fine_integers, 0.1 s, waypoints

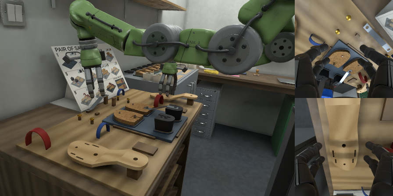R 448 -307 65, 0 0 -100, 2 100 0, 97, tips 19 -57 147, 18 57 147, -18 57 147, -18 -57 147. L 596 97 140, -12 -11 -99, 61 -79 1, 70, tips 18 43 146, 18 -43 147, -18 -42 147, -18 43 147. Base. Camera 155 671 365, 36 -87 -33, -91 -41 7
44805,-30661,6450,-273,-31406,61,9714,1888,-5658,14692,1842,5656,14683,-1842,5688,14654,-1842,-5677,14665,59604,9656,14048,29040,9839,-2368,6986,1807,4306,14642,1842,-4280,14674,-1842,-4235,14686,-1842,4300,14677,0,0,0

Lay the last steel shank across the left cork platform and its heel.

44791,-30646,6453,-151,-31322,144,9757,1884,-5673,14689,1842,5596,14697,-1842,5741,14645,-1842,-5710,14661,64735,3081,14074,23986,16982,-2106,7087,1809,4261,14619,1842,-4312,14675,-1842,-4234,14668,-1842,4223,14674,-37,-21,-1
